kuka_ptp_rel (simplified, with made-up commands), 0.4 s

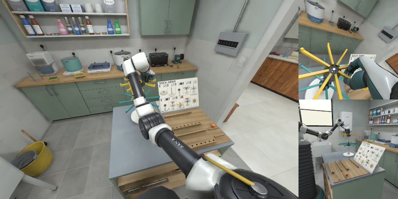R joints 63 -3 71 -28 -98 43, 652 -282 364, 17 5 -98, 62 -78 7, 4, tips 15 37 125, 23 57 125, 7 56 126, -10 43 56, -21 41 51. Torso joints 455. Base. Camera 72 -40 692, 72 -34 -60, -43 -90 0

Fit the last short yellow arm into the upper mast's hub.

PTP_REL {A1 -0.21, A2 -0.04, A3 -0.17, A4 -0.02, A5 0.33, A6 0.18}
GRIP(0.0)
